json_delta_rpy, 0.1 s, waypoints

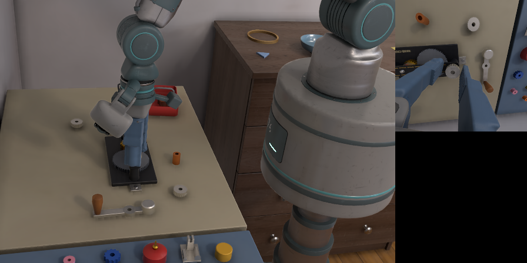R 503 168 71, 2 7 -100, 22 97 7, 38. Base. Camera 523 991 652, -15 -84 -52, -99 11 10

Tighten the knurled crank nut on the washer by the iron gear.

{"arm": {"position": {"x": -11.3, "y": -1.0, "z": -0.6}, "rotation": {"roll": -0.2, "pitch": 0.1, "yaw": 40.2}}}
